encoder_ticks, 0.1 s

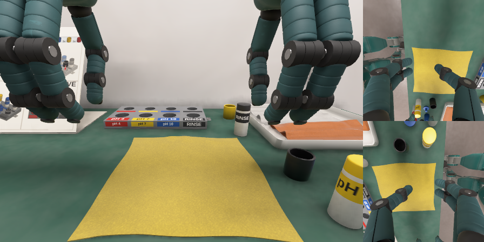R joints 117 60 -80 124 -76 84 89, 375 -95 963, -1 -1 -100, -100 2 1, 45, tips 0 -31 145, 12 31 146, -12 31 146. L joints 117 63 -80 126 -75 83 87, 373 106 965, -1 1 -100, 100 -2 -1, 45, tips 0 32 146, 12 -30 146, -12 -30 146. Torso joints 429. Base. Head 0 20. Camera 196 0 1004, 94 0 -34, 0 -100 0
3376,2735,1141,3460,1187,3000,3065,45,0,-31,145,12,31,146,-12,31,146,3384,2760,1133,3477,1190,2996,3033,45,0,32,146,12,-30,146,-12,-30,146,429,0,0,2048,2047,2276

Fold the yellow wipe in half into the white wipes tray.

3343,2729,1122,3475,1142,2977,3078,45,0,-31,145,12,31,146,-12,31,146,3352,2742,1114,3486,1142,2971,3051,45,0,31,146,12,-31,146,-12,-30,146,429,0,0,2048,2048,2276
